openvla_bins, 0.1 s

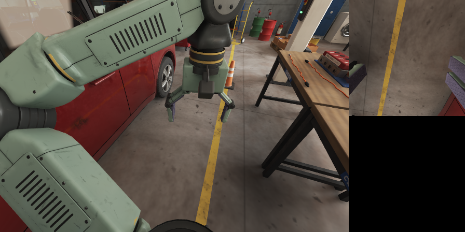R 60 6 371, 0 76 65, -99 -7 8, 120. Base. Camera 501, 0 -76 -65

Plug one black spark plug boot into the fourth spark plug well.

128 128 128 128 128 128 255 149 131 120
